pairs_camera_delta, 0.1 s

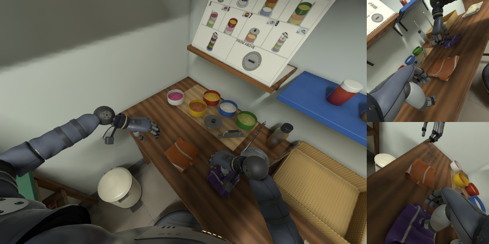R 154 214 647, 2 64 76, -62 -59 52, 42, tips 15 18 124, 21 76 126, 4 75 125, -13 76 122, -27 78 110. L -159 76 682, 17 58 80, -97 23 4, 40, tips 15 -20 125, 21 -75 125, 4 -75 125, -13 -75 122, -28 -77 109. Base. Head 8 52. Camera 697, 0 -61 -79

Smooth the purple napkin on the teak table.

R: position x=+1 y=+10 z=+13 rotation rx=-0.3 ry=+0.1 rz=+0.2 grip=+1 thumb thumb_x=+0 thumb_y=+0 thumb_z=+0 index index_x=+0 index_y=+0 index_z=+0 middle middle_x=+0 middle_y=+0 middle_z=+0 ring ring_x=+0 ring_y=+0 ring_z=+0 little little_x=+0 little_y=+0 little_z=+0 | L: position x=+1 y=+0 z=+0 grip=+1 thumb thumb_x=+0 thumb_y=+0 thumb_z=+0 index index_x=+0 index_y=+0 index_z=+0 middle middle_x=+0 middle_y=+0 middle_z=+0 ring ring_x=+0 ring_y=+0 ring_z=+0 little little_x=+0 little_y=+0 little_z=+0 | base forward=+0 left=+0 turn_left=+0.0 | head pan=+0.1 tilt=+0.0
